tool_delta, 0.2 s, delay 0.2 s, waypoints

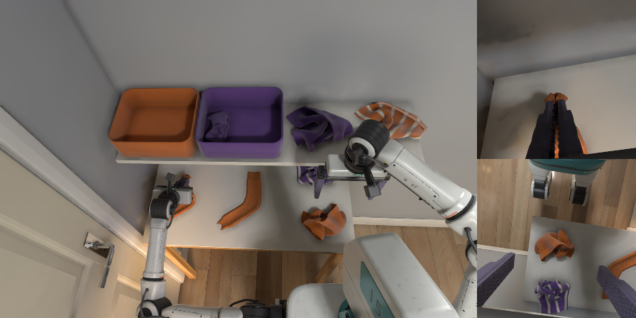R 213 809 363, 0 100 0, -100 0 6, 128. L -301 1092 566, 7 69 72, 100 0 -10, 5. Base. Camera 1923, -7 86 51, 100 8 0

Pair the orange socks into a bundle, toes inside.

R500500500500500500500 L502500471500495499501 B500500500
